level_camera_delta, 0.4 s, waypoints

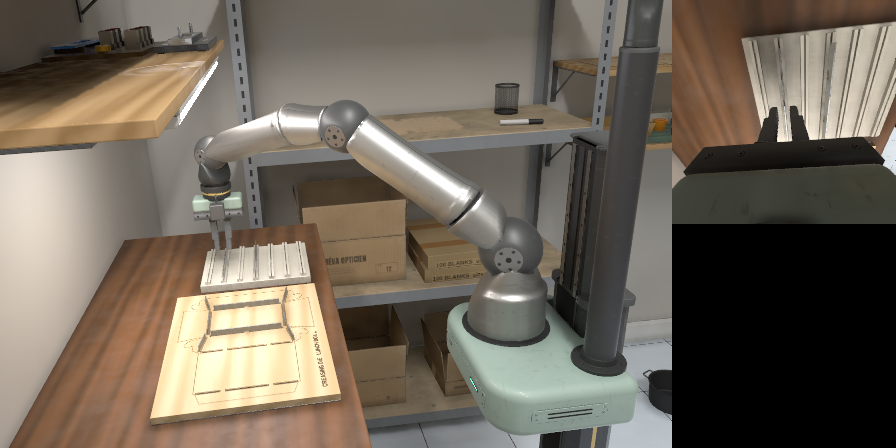R -295 541 1292, 0 100 0, 99 0 12, 16. Base. Camera 1515, -2 36 93, 100 5 0

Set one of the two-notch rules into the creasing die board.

R501529500500500500500
